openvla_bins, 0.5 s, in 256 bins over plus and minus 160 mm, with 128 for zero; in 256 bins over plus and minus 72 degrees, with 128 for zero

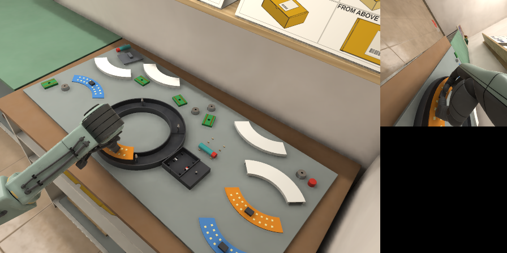R -243 49 899, 21 45 87, -74 -51 44, 8, tips 22 36 129, 24 71 131, 8 54 76, -14 52 68. Base. Camera 1510, 5 -69 -72

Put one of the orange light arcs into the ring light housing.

126 136 136 127 126 128 0 128 128 128 128 128 128 128 128 128 128 128 128 128 128 128
